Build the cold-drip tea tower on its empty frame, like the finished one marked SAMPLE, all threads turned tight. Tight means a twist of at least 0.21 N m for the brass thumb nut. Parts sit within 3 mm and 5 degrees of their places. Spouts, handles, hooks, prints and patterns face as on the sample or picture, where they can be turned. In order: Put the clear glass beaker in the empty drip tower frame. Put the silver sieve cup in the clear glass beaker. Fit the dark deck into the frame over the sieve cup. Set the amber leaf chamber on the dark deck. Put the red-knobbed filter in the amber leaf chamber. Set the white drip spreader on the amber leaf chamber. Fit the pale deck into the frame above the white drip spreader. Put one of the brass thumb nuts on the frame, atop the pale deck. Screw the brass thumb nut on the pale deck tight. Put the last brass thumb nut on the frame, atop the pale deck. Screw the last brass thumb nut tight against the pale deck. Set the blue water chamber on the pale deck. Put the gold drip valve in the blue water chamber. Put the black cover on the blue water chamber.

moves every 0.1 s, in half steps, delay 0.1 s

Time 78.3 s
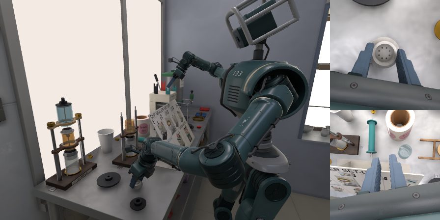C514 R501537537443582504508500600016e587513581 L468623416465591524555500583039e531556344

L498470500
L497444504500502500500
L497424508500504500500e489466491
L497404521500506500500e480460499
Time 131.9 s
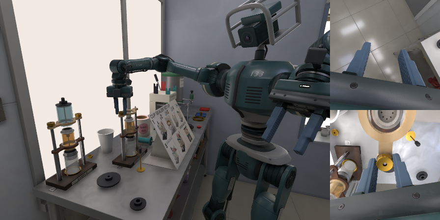C514 R445559459500600500600500491032e492502518 L553538330450582471450500586048e647521326

hold
R500502500500492500500
R500502500500456500500
R500500500500416500500
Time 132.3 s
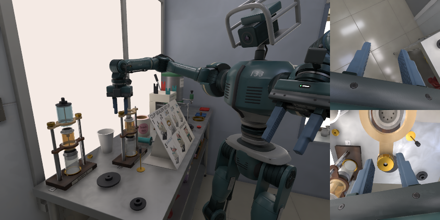C514 R445559459500600500600500493038e492502518 L553538330450582471450500586048e647521326

R500500500500396500500
R500500500500392500500e499504502
R500500500501390498500
R500500500501390498500
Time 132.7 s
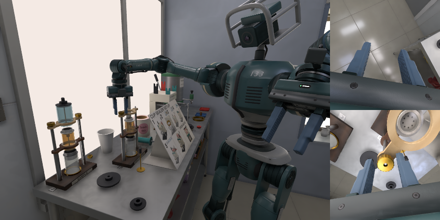C514 R445559459499600500582501557038e492503518 L553538330450582471450500586048e648521326

R500502500500392500500
R500500500500392500500
R500500500500392500500e501502503
R500500500500392500500
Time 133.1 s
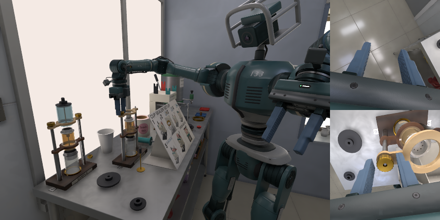C514 R445559459500600499518501598038e491505518 L553538330450582471450500586048e648521326

R501500498500390500500
R500500500500392500500
R500500500501392498500
R500500500501392498500
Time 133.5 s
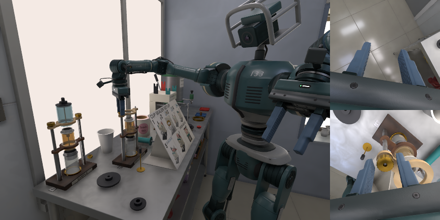C514 R445559459500600499443501582038e491506519 L553538330450582471450500586048e648521326

R501500498500390500500e500500500
R500500500500392500500
R499500502500392500500
R500500500501392498500
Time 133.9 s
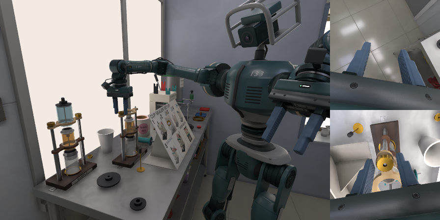C514 R445559459500600500400500508038e491507518 L553538330450582471450500586048e648521326

R500500500501390498500
R500500500501392498500
R500500500500392500500e500500500
R500500500500390500500
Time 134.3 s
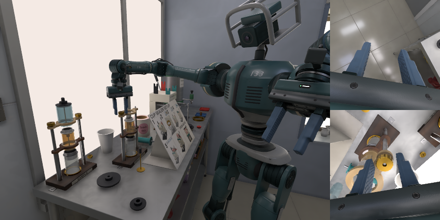C514 R445559459501600500424501435038e490508518 L553538330450582471450500586048e648521326

R500500500500390500500
R500500500501392498500
R500500500501392498500
R500500500501396498500
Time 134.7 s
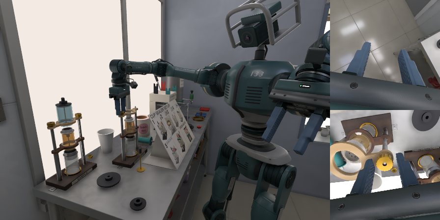C514 R445559459500600501483501402038e490509518 L553538330450582471450500586048e648521326

R500500500500420500500e500498500
R500502500500448500500
R500500500500474500500
hold
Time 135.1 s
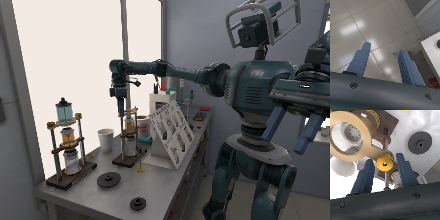C514 R445559459500600501540501409038e490509518 L553538330450582471450500586048e647521326

hold
R500500500500500500485
hold
hold
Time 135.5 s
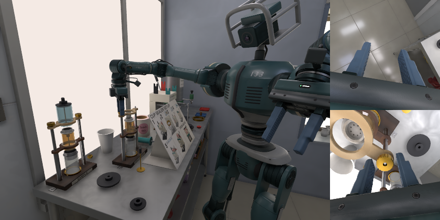C514 R445559459500600501544501410038e490509518 L553538330450582471450500586048e647521326

hold
R500500500500508500500
R500500500500546500500
R500500500500586500494
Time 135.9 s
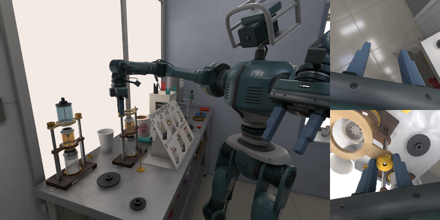C514 R445559459500600501539501408027e490509518 L553538330450582471450500586048e647521326

R500500500500606500500
R500500500500610500500e502492501
R500500500499612502500
R500500500499612502500
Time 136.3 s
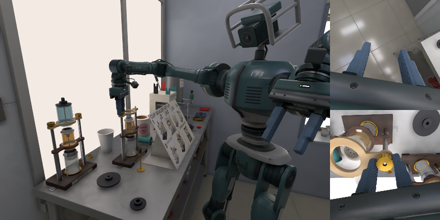C514 R445559460501600501475501403027e490509518 L553538330450582471450500586048e647521326

R500500500499612502500
R500500500500612500500
R500500500499612502500e502492501
R499500497499612502500
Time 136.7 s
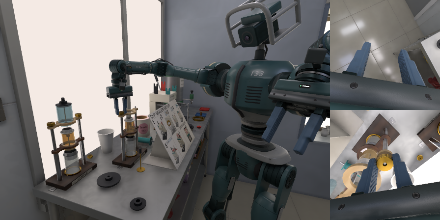C514 R445559460501600500413501451027e490508518 L553538330450582471450500586048e648521326

R499500497499612502500
R498500499499612502500
R498500499499612502500
R498500499501612503500e501490498
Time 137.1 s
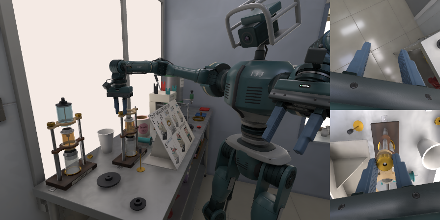C514 R445559460501600499405501530027e491507518 L553538330450582471450500586048e647521326

R498500499501612503500
R498500499499612502500
R498500499499612502500
R498500499499610502500e501490498
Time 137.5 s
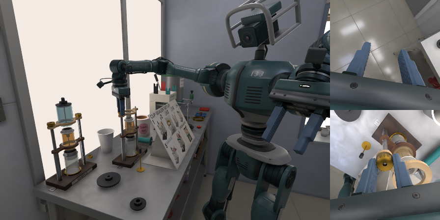C514 R445559459500600499456501590027e491506519 L553538330450582471450500586048e647521326

R497500501501610503500
R497500501501612503500
R497500501499612502500
R497500501500612500500
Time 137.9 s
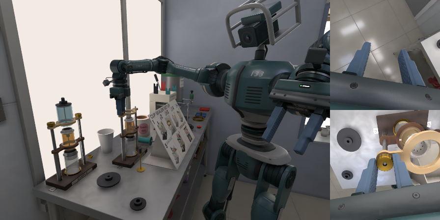C514 R445559459500600499534501594027e491504518 L553538330450582471450500586048e648521326

R497500501500612500500e502488496
R497500501499612502500
R497500501501612503500
R497500501501606503500
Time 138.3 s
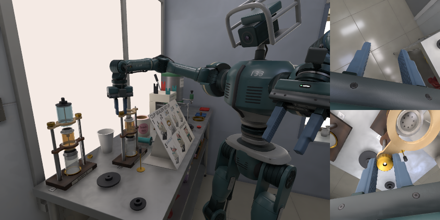C514 R445559459500600500595500531027e492502518 L553538330450582471450500586048e648521326

R499500502500568500500
R499500502500526500500
hold
hold
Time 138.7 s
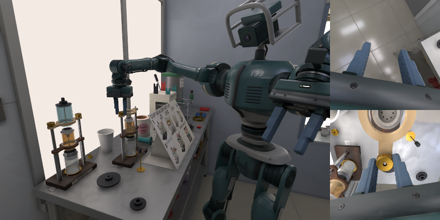C514 R445559459500600500600500492027e492502517 L553538330450582471450500586048e648521326

R499500502500500500511
hold
hold
hold
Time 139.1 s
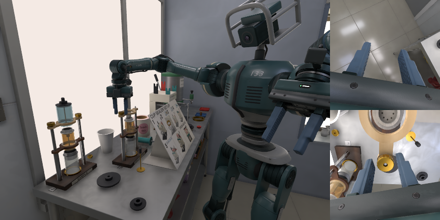C514 R445559460500600500600500491038e492502518 L553538330450582471450500586048e648521326

R500500500500476500500
R500500500500434500500
R500500500500404500500
R500500500500394500500e501502503
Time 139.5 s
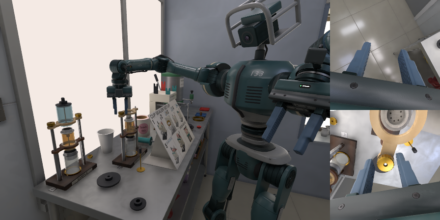C514 R445559460500600500598500522038e492502518 L553538330450582471450500586048e648521326

R500500500500392500500
R501500498500392500500
R500500500501392498500
R500500500501392498500
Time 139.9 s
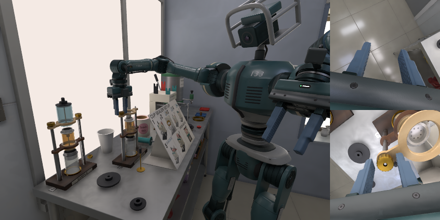C514 R445559459499600499554501584038e492504518 L553538330450582471450500586048e648521326

R500500500500392500500
R500500500500392500500e501502503
R500500500500392500500
R500500500500392500500
